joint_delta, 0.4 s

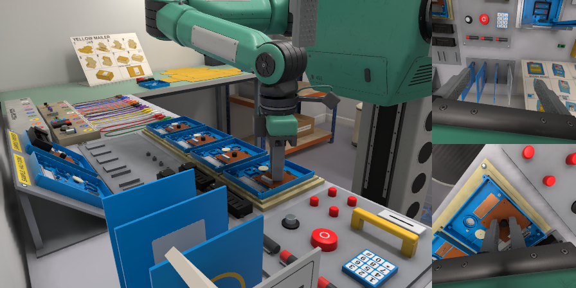R joints 92 4 -103 108 -93 77 -47, 405 96 27, 0 0 -100, 47 88 0, 18. L joints 115 61 -94 101 -74 105 -138, 545 366 293, 0 0 -100, 0 100 0, 110. Torso joints 562. Camera 755 533 307, -42 -83 -37, -88 47 -5

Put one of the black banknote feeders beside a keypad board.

R504501505502505504502500
